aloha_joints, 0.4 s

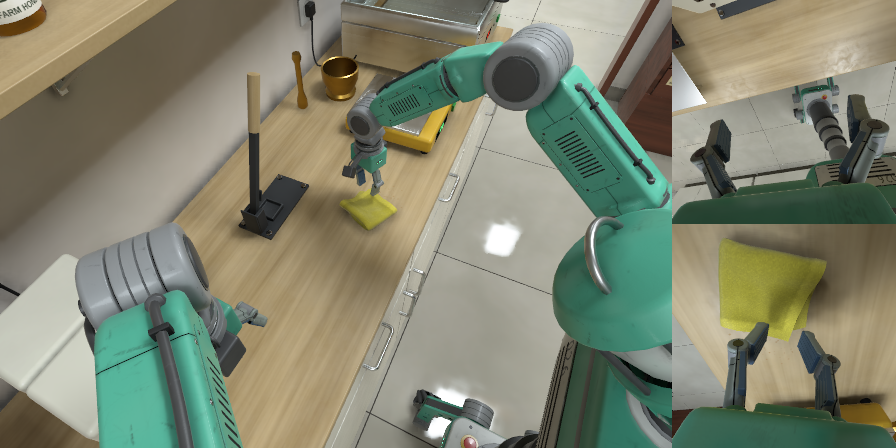R joints 130 11 -2 82 -7 -49 -75, 584 -388 59, -1 1 -100, 94 -34 -1, 37. L joints 153 16 39 83 -29 -84 35, 496 188 349, 0 0 -100, 0 -100 0, 116. Torso joints 240. Base. Camera 291 241 828, 32 -50 -80, -87 -48 -4
[2.665, 0.277, 0.679, 1.457, -0.503, -1.463, 0.609, 1.00, 2.277, 0.198, -0.036, 1.426, -0.129, -0.852, -1.316, 0.32, 0.240, 0.000, 0.000, 0.000]

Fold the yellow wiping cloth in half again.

[2.665, 0.277, 0.679, 1.457, -0.503, -1.463, 0.609, 1.00, 2.243, 0.185, -0.042, 1.498, -0.130, -0.735, -1.281, 0.26, 0.240, 0.000, 0.000, 0.000]
